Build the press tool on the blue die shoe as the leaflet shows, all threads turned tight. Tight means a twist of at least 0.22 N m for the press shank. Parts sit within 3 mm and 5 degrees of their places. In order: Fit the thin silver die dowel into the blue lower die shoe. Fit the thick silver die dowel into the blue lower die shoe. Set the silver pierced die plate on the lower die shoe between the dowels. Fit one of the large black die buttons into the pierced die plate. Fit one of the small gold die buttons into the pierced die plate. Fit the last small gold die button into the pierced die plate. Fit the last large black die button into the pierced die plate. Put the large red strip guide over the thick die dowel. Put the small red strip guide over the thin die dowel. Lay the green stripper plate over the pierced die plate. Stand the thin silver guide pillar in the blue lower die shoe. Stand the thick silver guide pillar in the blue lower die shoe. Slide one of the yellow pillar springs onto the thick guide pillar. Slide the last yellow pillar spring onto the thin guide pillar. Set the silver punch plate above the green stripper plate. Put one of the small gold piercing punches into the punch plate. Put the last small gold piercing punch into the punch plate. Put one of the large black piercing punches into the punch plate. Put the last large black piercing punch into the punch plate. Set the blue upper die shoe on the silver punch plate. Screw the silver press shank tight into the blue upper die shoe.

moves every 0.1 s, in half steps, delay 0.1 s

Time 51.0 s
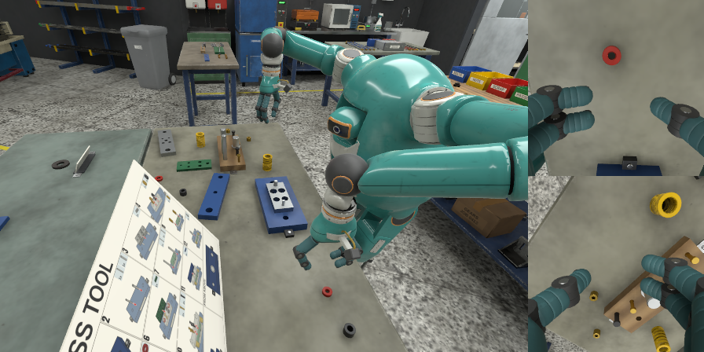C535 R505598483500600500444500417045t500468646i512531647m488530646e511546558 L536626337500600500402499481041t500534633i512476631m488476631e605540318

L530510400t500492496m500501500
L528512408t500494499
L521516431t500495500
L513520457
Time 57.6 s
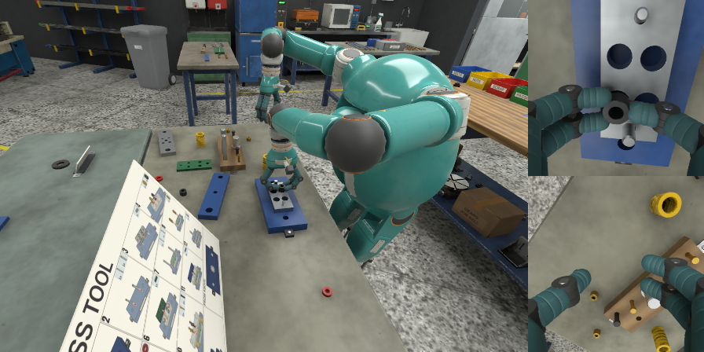C535 R505598483500600500444500417045t500468646i512531647m488530646e511546557 L516631415507600500402507482012t500517629i512488630m488488631e537554347

L500506500
hold
L500506500
hold
hold
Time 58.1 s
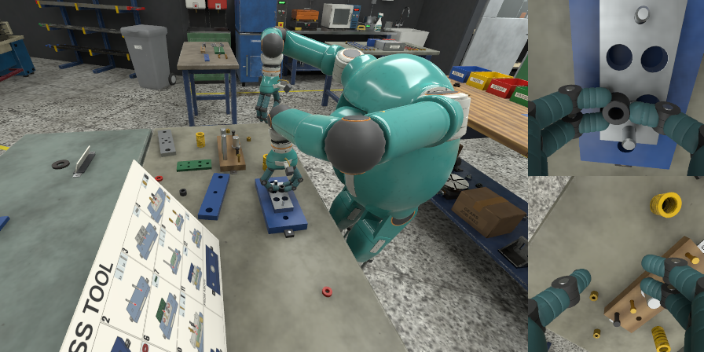C535 R505598483500600500444500417045t500468646i512531647m488530646e511546557 L516632415507600500402507482012t500517629i512488630m488488630e537554347

hold
L500502500t500498500i500502499m500502499
L500500500t500499500i500501500m500501500
L500492500t500502500i500498500m500498500
L500486500t500503500i500497500m500497500
L500480500
L500482500t500494501i500504501m500504500
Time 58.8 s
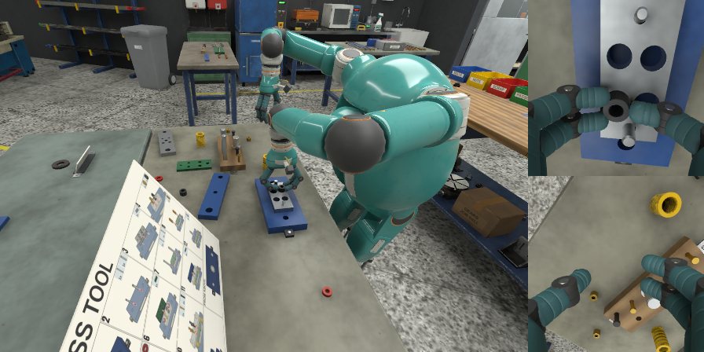C535 R505598483500600500444500417045t500468646i512531647m488530646e511546557 L516630415507600500402507482017t500520629i512486630m488486631e537553347

L500490500501500503500i500504501
L500498500500500504500t500494500i500504500
L500500500500500504500t500495500
L500502500500500504500t500493496i500506497m500506497
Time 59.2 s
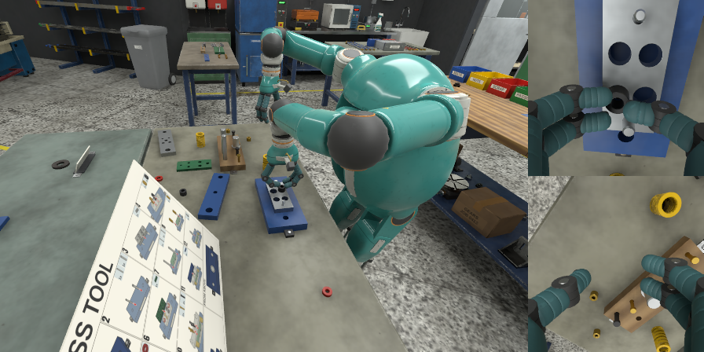C535 R505598483500600500444500417045t500468646i512531647m488530646e511546557 L516628416505600500402505482007t500514629i512489631m488490631e538552346

L498502499500500507500t500498500i500501500m500501500
L500502500500500507500t500497497i500504498m500504498
L500506500t500501502i500498501m500498501
L500512500
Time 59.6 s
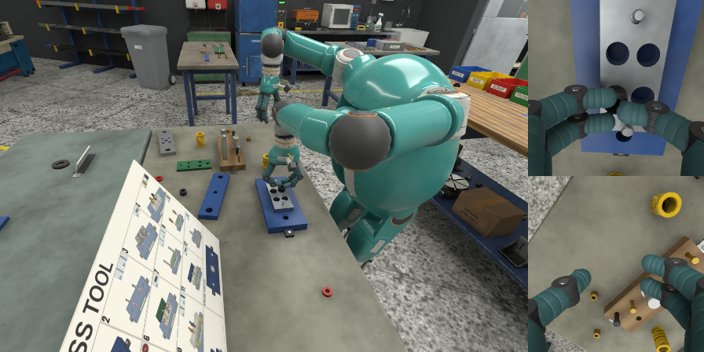C535 R505598483500600500444500417045t500468646i512531647m488530646e511546557 L516628415500600500402500482000t500509627i512493629m488493629e538552345

L501514498
L501516498m500498501
L502520497t500502502i500498502
L502522497m500498502
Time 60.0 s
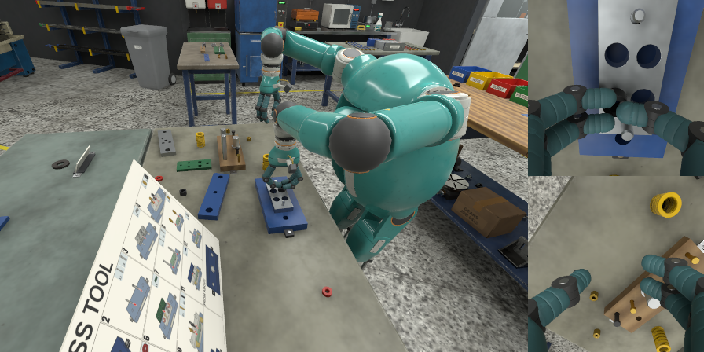C535 R505598484500600500444500417045t500468646i512531647m488530646e511546557 L515629415500600500402500482000t500509628i512492629m488492629e538553345

L502526497t500503503m500498503
L504528498i500497503
L502530497t500504504m500497504
L502530497i500497504
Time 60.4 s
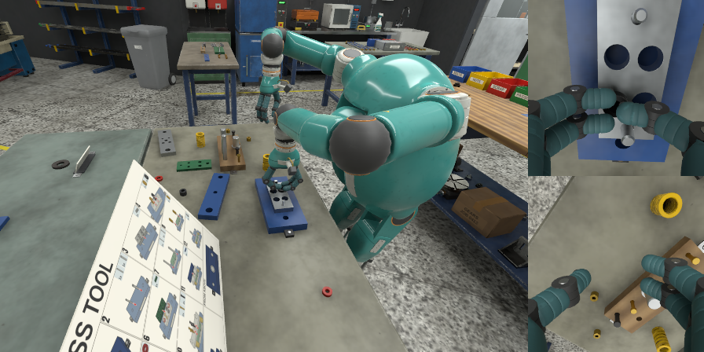C535 R505599484500600500444500417045t500468646i512531647m488530646e511546557 L516631415499600500402500482000t500509627i512492629m488492629e538554345

L502532497t500504505m500496505
L502530497i500496505
L502530497t500505505
Lt500505506i500495506m500495506
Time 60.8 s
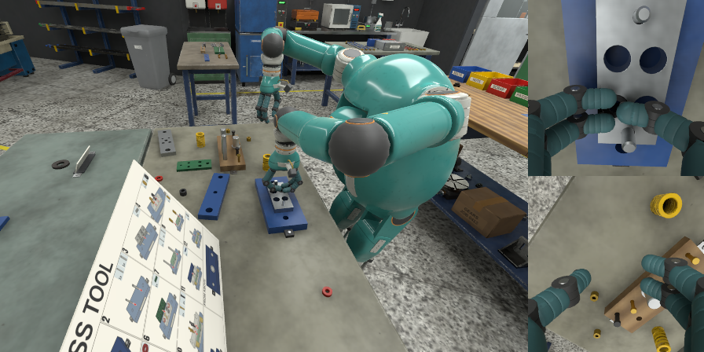C535 R505598484500600500444500417045t500468646i512531647m488530646e511546557 L516633415499600500402499482000t500509628i512492629m488492629e538555345

hold
Lt500506506i500494506m500494506
Lt500506506i500494506
Rt500498501i500502501m500503501 Li500493507m500493507
Rt500487503i500512503m500513503 Lt500507507
Rt500473504i500525503m500525503 Lm500492507
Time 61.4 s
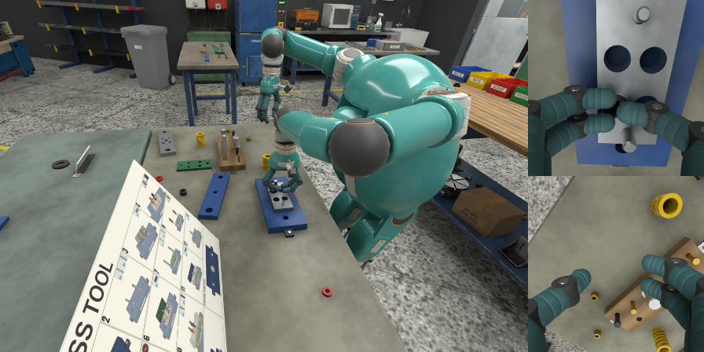C535 R505599484500600500444500417048t500467646i512532647m488531647e511546557 L516632415499600500402499482000t500509628i512492629m488492629e538555345

Rt500463500i500537500m500536500 Li500492507
Rm500532497 Li500492507m500491507
Rt500481495i500520496 Lt500508507i500491507
Rt500491497 Li500491508
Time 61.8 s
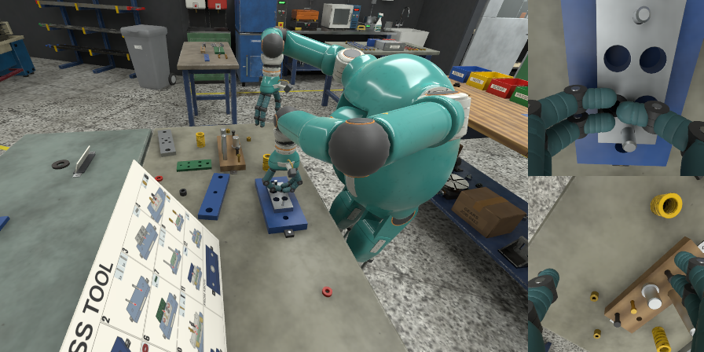C535 R505598484500600500444500417121t500431648i512568649m488569648e511546557 L516632415499600500402499482000t500509628i512492629m488492629e538555345

Lt500509508m500490508
Rt500499500 Li500490508
hold
Lt500510508i500489508m500489508
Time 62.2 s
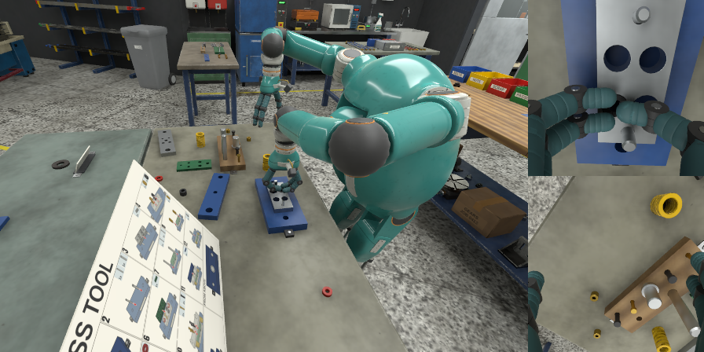C535 R505598484500600500444500417126t500425646i512574647m488574647e511546557 L515632415499600500402499482000t500509629i512492630m488492630e538555345

hold
Lt500511508
Li500488508m500488508
hold
Lt500512508
Lm500487508
R495498501t500507500i500492500m500492500 L504526498i500487509
R492490507500498500500t500512500i500488500m500488500 L503510499t500512508e497498505
R487494515500492500500i500488500m500489500 L503492499i500487508
R481514528500486500500t500509499i500489500m500489500 L506476494t500509505
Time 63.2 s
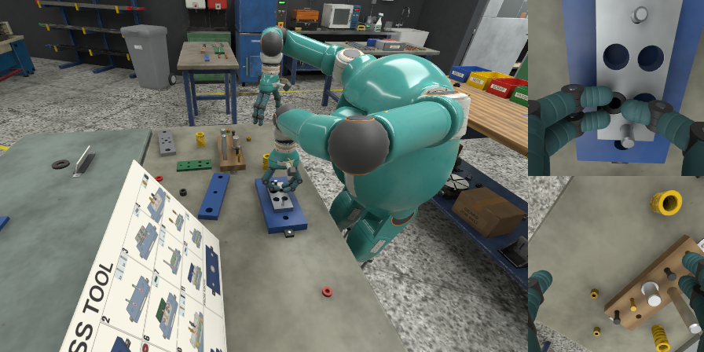C535 R504597485500600500447500415110t500436646i512563647m488562647e513546559 L515630415500600500402500482016t500517635i512485636m488484636e538553346

R475536539500480500500t500506500i500489500m500489500 L509462477t500504501i500495501m500496501
R470550548500476500500t500506500i500489500m500489500 L517454450t500494496i500506495m500507495
R466560554501474498500t500506500i500489500m500489500 L527458425t500491494i500510493m500510493
R465562556501474498500t500507499i500489496m500489496 L530464411t500491494i500509494m500509494
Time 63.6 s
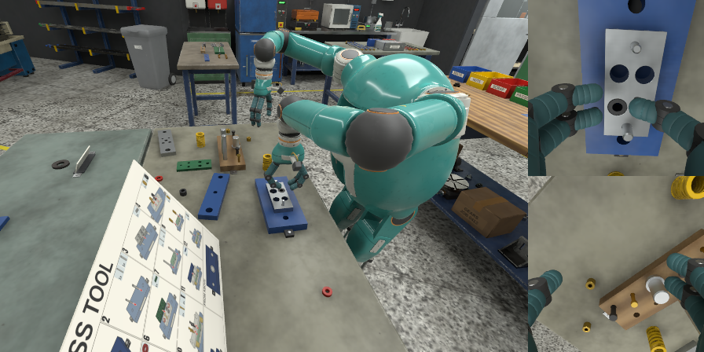C535 R497607495500600500462500408090t500443646i512550647m488550647e518550567 L519621405500600500402500482014t500516633i512485634m488485634e547547337

R464562555500472500500t500507499i500489492m500489492 L532466405
R464562555500472500500t500508500i500487486m500487486 L534468402e603470442
R466562554500474500500t500509497i500488487m500488487 L533468403e607470451
R467560553500474500500t500509494i500489492m500489492 L533468403i500501500
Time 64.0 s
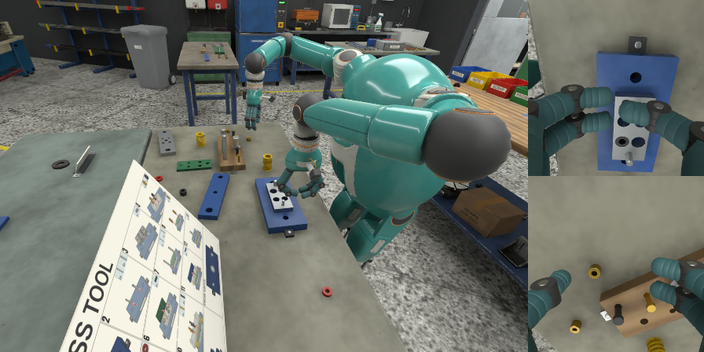C535 R489620507500600500481500402063t500453645i512533634m488533634e524554573 L526614384500600500402500482004t500511629i512490631m488490631e570541324

R473552542500478500500t500509491i500490497m500490497 L533468403
R483544529500486500500t500512487i500494499m500494499 L534468402
R491528516500492500500t500511489i500494499m500494499 L533466403
Rt500509493 L533466403500500500500
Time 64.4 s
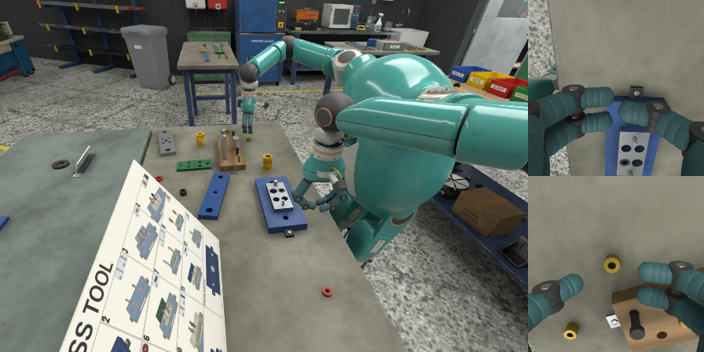C535 R485629514500600500493500400040t500468632i512524631m488524631e526557575 L534606363500600500402500482003t500511629i512490631m488490631e594537319

R500504500t500506498i500497500m500497500 L532466405
Rt500505500 L531468407
Rt500506500 L526474418
R500502500t500505499m500499499 L519482439
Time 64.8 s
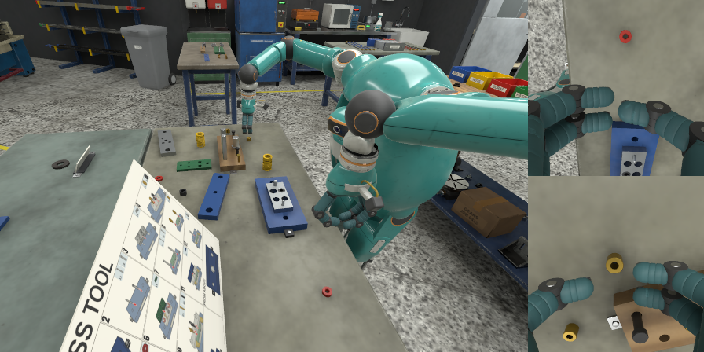C535 R485629514500600500493500400030t500475629i512521631m488521631e526557575 L541599343500600500402500482003t500511629i512490631m488490631e612535320

Rt500502500m500499500 L512490463
Rt500501499i500497499m500498499 L505498484
Rt500501500i500499500m500500501
Ri500501500m500501500 L500502500
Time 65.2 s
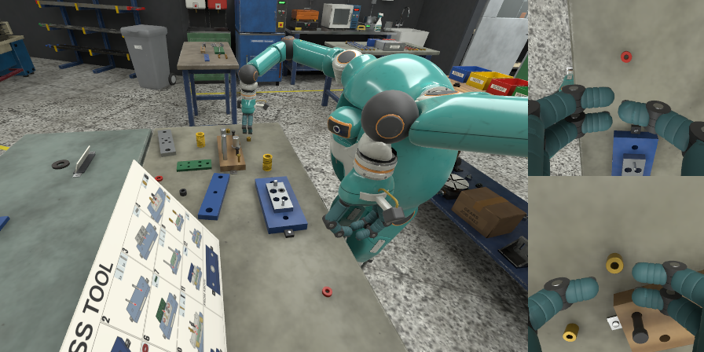C535 R484629514500600500493500400026t500478629i512520630m488520630e526557575 L542597338500600500402500482003t500511629i512490631m488490631e616535321

Rt500500501i500501501
Ri500501500
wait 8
R499512502
R501524503
